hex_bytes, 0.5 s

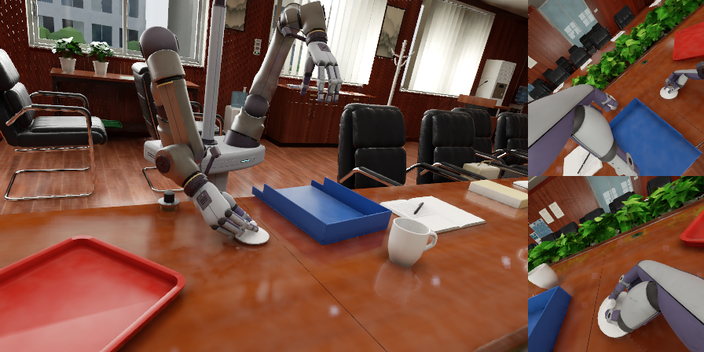R 22 391 745, 80 55 23, 20 12 -97, 0, tips 17 34 136, 24 64 138, 5 35 94, -11 29 84. L 158 83 1023, 0 100 0, -37 0 93, 106, tips 17 12 136, 28 -115 137, 5 -116 138, -18 -116 134. Camera 421, 5 33 94, 99 -14 0

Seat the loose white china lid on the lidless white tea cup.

B637DD6FC81B7FE7F5FFF7F97D18157FE83481D8007E27968007EF791800800800800800800000800800800800800800800800800800800800
